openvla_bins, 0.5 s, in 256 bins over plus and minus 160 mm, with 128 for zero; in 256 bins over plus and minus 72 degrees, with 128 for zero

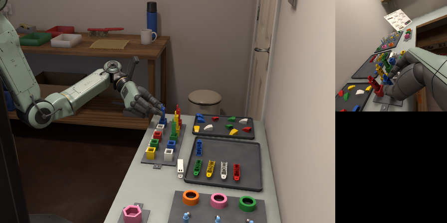R -30 -5 1298, 86 51 6, -17 40 -90, 12, tips 20 35 149, 21 77 151, 8 54 77, -13 51 69. Base. Camera 617, 1 -91 -42

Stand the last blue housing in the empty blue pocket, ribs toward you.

144 88 89 129 107 138 24 127 129 128 128 128 128 127 128 135 128 127 134 128 128 128
